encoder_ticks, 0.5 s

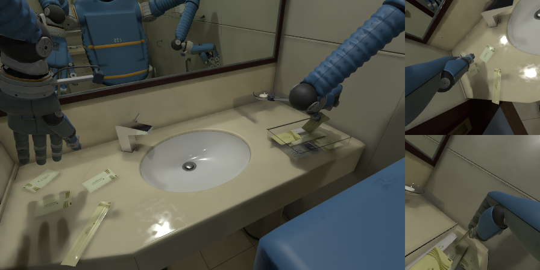R joints 118 38 27 115 52 99 -28, 625 -575 122, 16 -50 -85, 26 -81 52, 0, tips 17 55 199, 31 78 199, 11 72 101, -19 69 90. L joints 144 11 7 104 -52 -41 41, 613 380 200, -45 24 -86, -89 -21 41, 45, tips 92 -165 118, 47 -228 154, 8 -244 163, -30 -231 155. Torso joints 263. Camera 99 212 557, 76 -36 -54, -45 -89 -4
3389,2485,2352,3359,2640,3175,1732,0,17,55,199,31,78,199,11,72,101,-19,69,90,3689,2168,2122,3235,1462,1585,2519,45,92,-165,118,47,-228,154,8,-244,163,-30,-231,155,263

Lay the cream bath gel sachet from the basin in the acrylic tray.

3352,2521,2336,3404,2609,3170,1787,0,28,80,192,34,65,194,11,72,101,-19,69,90,3689,2168,2122,3235,1461,1585,2519,44,92,-165,119,46,-228,154,8,-244,163,-30,-231,155,264
